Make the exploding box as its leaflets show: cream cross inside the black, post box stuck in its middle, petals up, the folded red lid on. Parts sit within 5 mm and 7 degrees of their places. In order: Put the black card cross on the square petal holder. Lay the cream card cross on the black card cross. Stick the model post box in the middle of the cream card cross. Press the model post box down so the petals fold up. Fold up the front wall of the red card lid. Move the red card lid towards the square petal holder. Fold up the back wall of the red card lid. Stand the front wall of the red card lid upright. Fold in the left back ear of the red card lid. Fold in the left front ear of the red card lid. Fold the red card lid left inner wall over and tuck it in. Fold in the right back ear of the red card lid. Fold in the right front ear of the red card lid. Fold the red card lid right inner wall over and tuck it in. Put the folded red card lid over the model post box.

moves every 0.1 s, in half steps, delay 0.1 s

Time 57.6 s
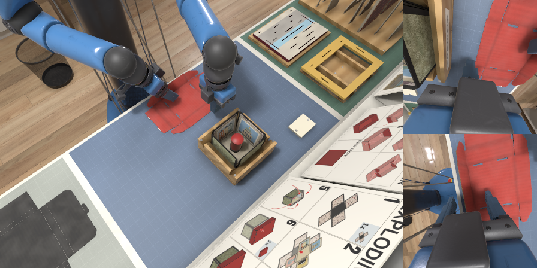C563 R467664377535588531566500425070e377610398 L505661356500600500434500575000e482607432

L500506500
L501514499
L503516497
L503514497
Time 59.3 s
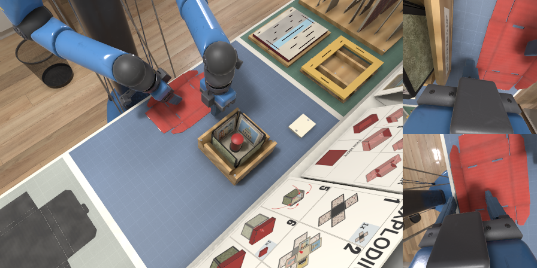C563 R470664374530588537565509425070e384611394 L506664355500600500434500575000e482607432

hold
hold
R497514500499498499500 L499506501
R496526499 L497514503500498500500
R496520499501498499500 L497520503
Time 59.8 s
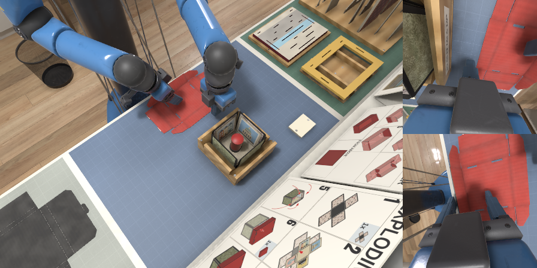C563 R470665374530588536566508425069e384611394 L506665356500600500434500575000e482607432

L499522501
R497516500502500504500 L495514503
L493506505
L489504509
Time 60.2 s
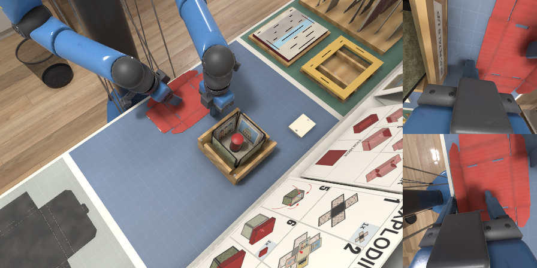C563 R470666374532588536567506426069e383611395 L505668357500600500434500575000e482608434

L489504512
L493504507
hold
L495504506
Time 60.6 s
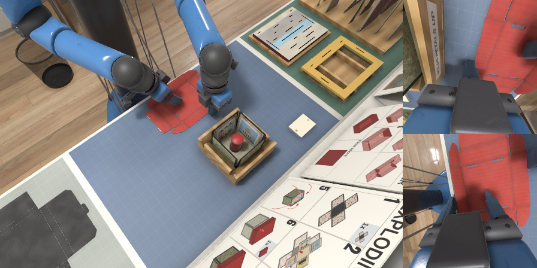C563 R470666374532588536567506426069e383611395 L504668358501600499434502575000e481608435

hold
hold
L493502507
L493498507
L492492506
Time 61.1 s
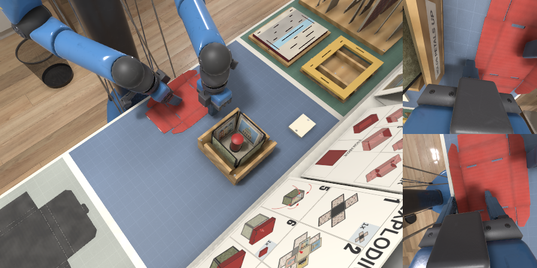C563 R470666374532588536567506426069e383611395 L503668358501600499434502575000e481609436

L492488506
L492486506
L492484506
L489486509
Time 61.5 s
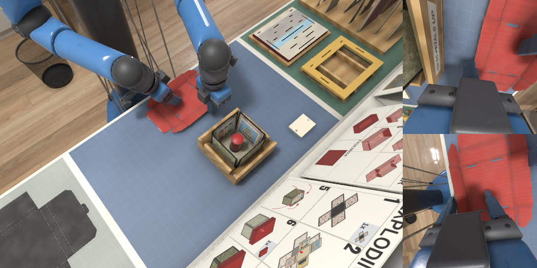C563 R470666374532588536567506426069e383611395 L503665359501600499433501575000e481609436

L488488511
L485492516
L483496519
L479504524
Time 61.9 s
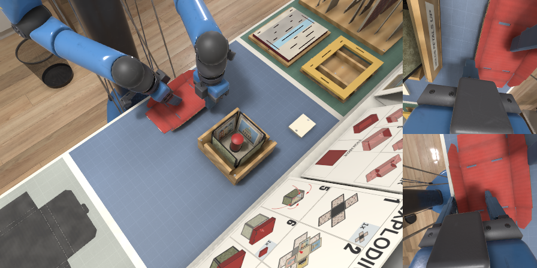C563 R470666374532588536567506426069e383611395 L500661361501600499433502575000e480609439

L477510525
L481512521
L487510515
L496488504
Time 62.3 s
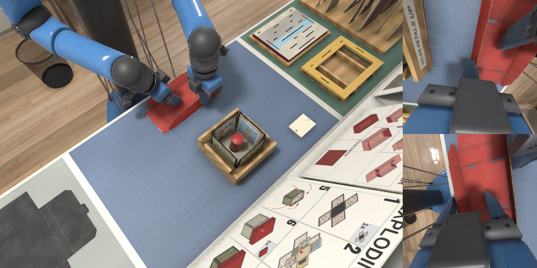C563 R470666374532588536567506426069e383611395 L496663366500600499434501575000e478611444

L507464495503498500500
L514466505503486500500
R497514500 L517484520500474500500
R493510505499500501500 L516494530500470500500
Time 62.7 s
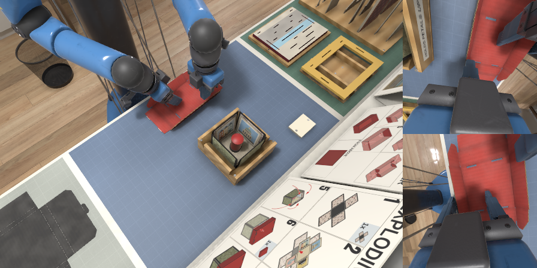C563 R470666374532588536567506426069e383611395 L498657368500600500426500568000e478611444

R488502508496502499500 L515494532500468500500
R482494511496502496500 L515494532500468500500
R482488511496500496500 L515492532500468500500
R491490508497500497500 L513492533500468500500
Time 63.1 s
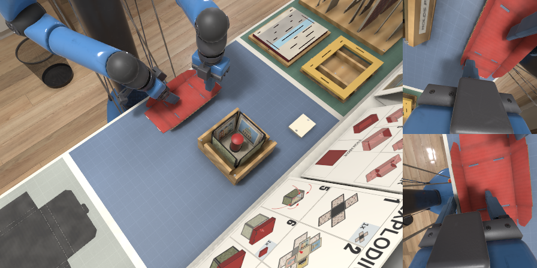C563 R467665376535588532566500425070e377610398 L502656375500600500412500548000e477612450

R497496503499500499500 L513494530500470500500
L508498518
L503500505500494500500
hold
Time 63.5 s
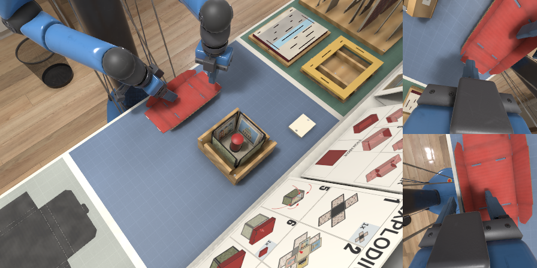C563 R466664376536588531566500425070e376610398 L504655379500600500406500535000e477612453

hold
R500500500500500500460 L500500500501502499530
R500500500500500500460 L500500500
R500500500500500500460
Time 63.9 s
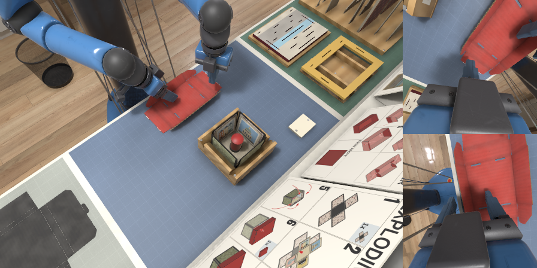C563 R466664376536588531566500425070e377610398 L503655379501600500406501535000e477612453

hold
R500500500500500500460
R500500500500500500460
R500500500500500500469
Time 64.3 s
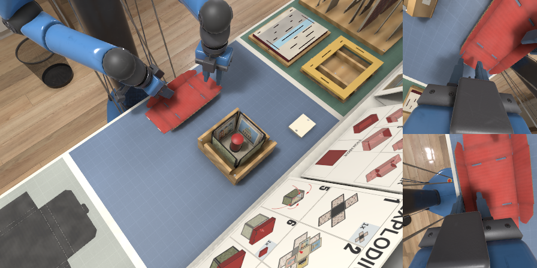C563 R467664376536588531566500425030e377610398 L504655379501600500406501535030e477612453

hold
hold
hold
hold
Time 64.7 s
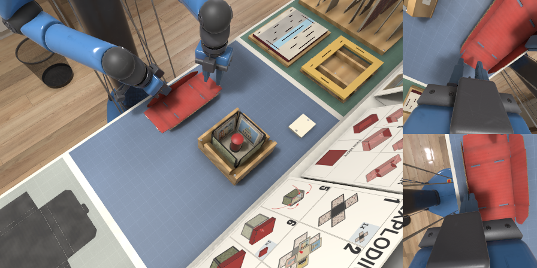C563 R467663376536588531566499425001e377610398 L503655379501600500406501535030e477612453

hold
L501500499499496501500
L513502488497484503500
L524502479496472504500
L530502473495468503500
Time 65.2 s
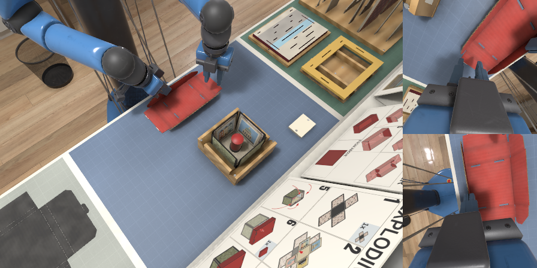C563 R467663376536588530566499425001e377610398 L505655378499600499404500527030e478612451

L531502474493466502500
L530502473492466503500
R501508501 L528502474493466505500
R518508486500502503500 L530502473495466503500
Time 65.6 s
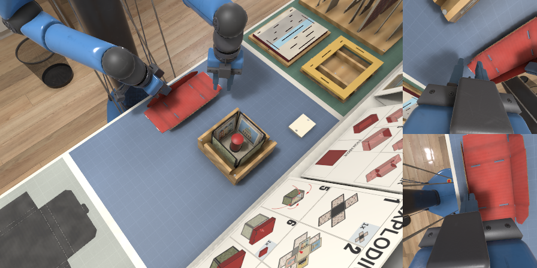C563 R467663376536588531566499425001e377610398 L512656372497600493400498502030e480611447

R541508467501506501500 L531502474495466503500
R555508450 L532504473493466505500
R558508441499502501500 L532504473492466503500
R551508446 L532504473493466502500
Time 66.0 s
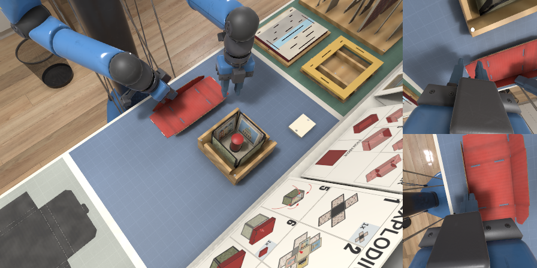C563 R475663368536588530564500423001e388612392 L518656366497599488403494476030e483610443

R540508455 L531502471495466503500
R528508466 L530502473493466505500
R518508476 L531502474492466503500
R514508481 L531502474493466502500
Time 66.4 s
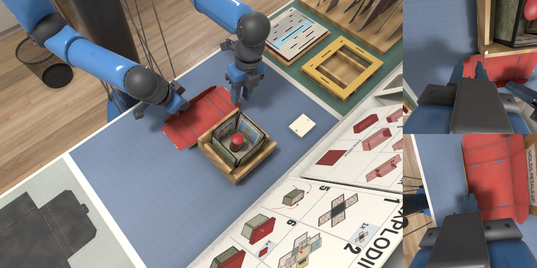C563 R483663360536588531564500424001e396612386 L525657360498598482413490452030e487609439

R515508484 L531502474495468503500
R511508488 L520502483496482502500
hold
L501500499500500500500
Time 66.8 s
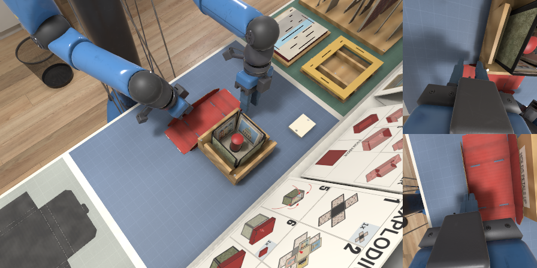C563 R485663358536588531565501424001e398612385 L530657356500598478423486437030e488608437

hold
L501506499
L501526496
L500546497
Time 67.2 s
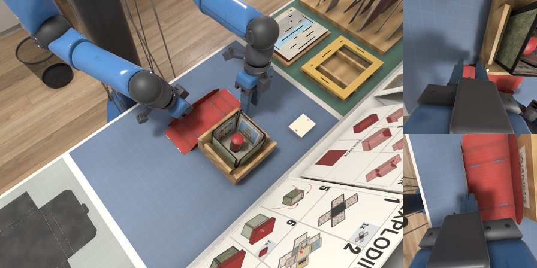C563 R485663358536588531565501424001e398612385 L530658356500598478423486437030e488608437

L489538509500502500500
L477522523
L466510526
L460504524
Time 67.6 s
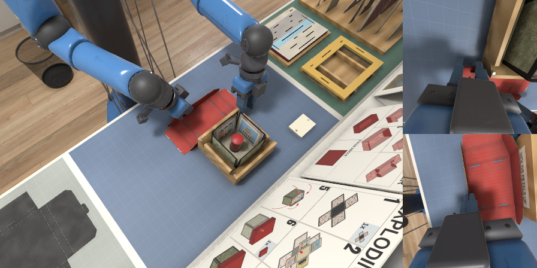C563 R485663358536588531565501424001e398612385 L527665359500598478423486438030e485610442

L457502510
L454502494
L461502478
L468502466
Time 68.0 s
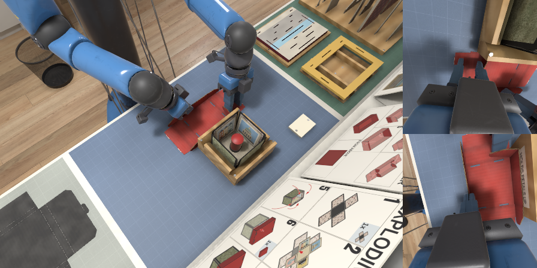C563 R485663358536588531565501424001e398612385 L517665361500598478423487438030e481610444

L487500464
L504500469
L509500478
L504500496
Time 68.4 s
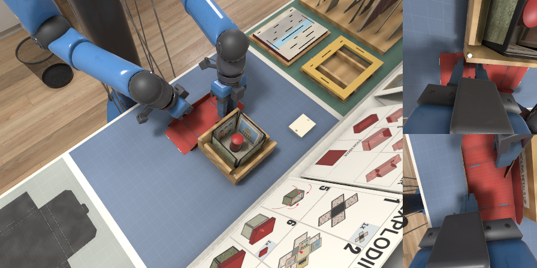C563 R485663358536588531565501424001e398612385 L514665354500598479423487438030e483609439

L504498520
L504494541
L509482551
L513472552
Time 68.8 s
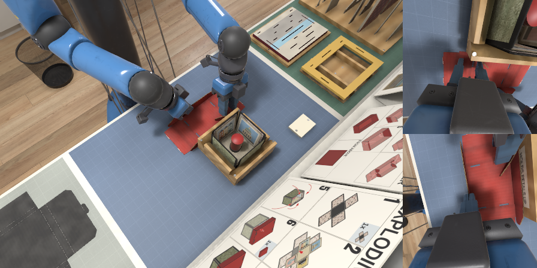C563 R485663358536588531565501424001e398612385 L515664360500598478423486438030e481611446

L498476557
L475486567
L460494572
L456504571
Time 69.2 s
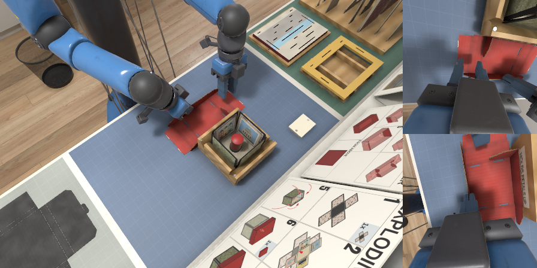C563 R485663358536588531565501424001e398612385 L512659374500598478423486438030e475612459

L466524547
L484540515
L506532481
L523516459
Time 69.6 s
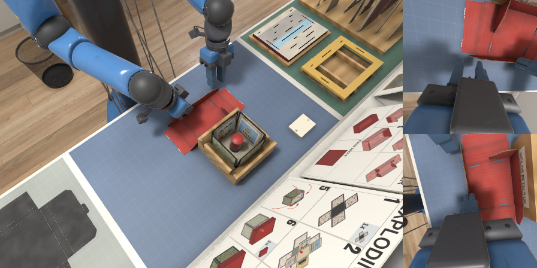C563 R485663358536588531565500424001e398612385 L506664382500598478423486438030e472612465

L525504450
L517500448
L496500451
L475500459
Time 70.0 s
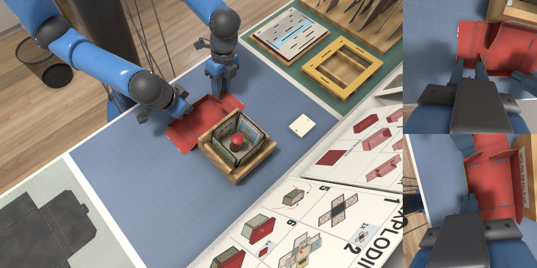C563 R485663358536588531565501424001e398612385 L510665371500598478423486438030e476612455

L465500479
L466500496
L479502503
L496502502
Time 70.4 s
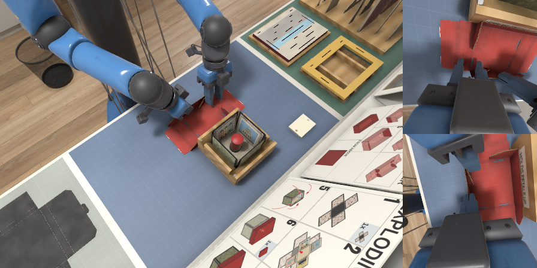C563 R485663358536588531565501424001e398612385 L503665367501598478423487438029e476612455

L516502501
L537502504
L553502515501500501500
L561502528507500501500
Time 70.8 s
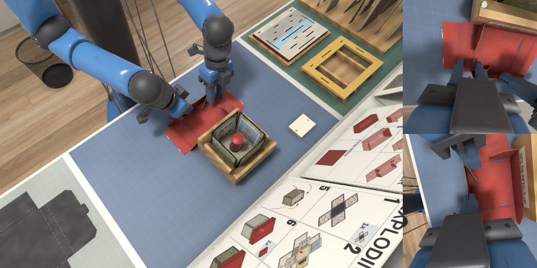C563 R485663358536588531565500424001e398612385 L508665368500598478423486438030e477612454

L570502533518498500500
L574502531528498501500
R504504496 L564504525527498500500
R504500496 L548508518521498500500
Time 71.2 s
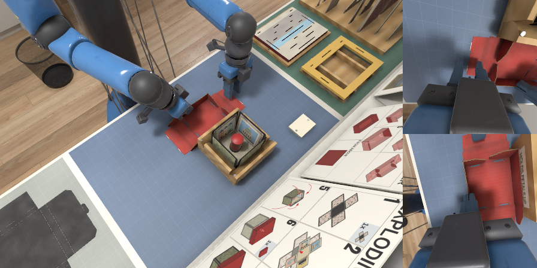C563 R485663358536588531565501424001e398612385 L523665375499600493423495436030e482611447

L526514510513500501500
L509516502
L496510496501500499500
L490502491
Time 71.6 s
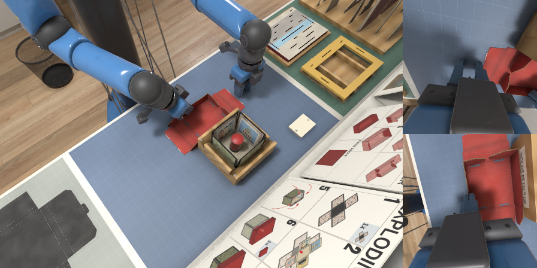C563 R485663358535588531565501424001e398612385 L528668377499600500424500436030e484610444

L487502488
L489502488
L492502491
hold
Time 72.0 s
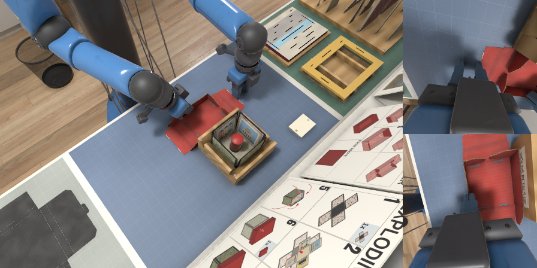C563 R485663358535588531565501424001e398612385 L526668376500600501424501435028e484610443

hold
L495500493
L497500495
L497498495497500503500
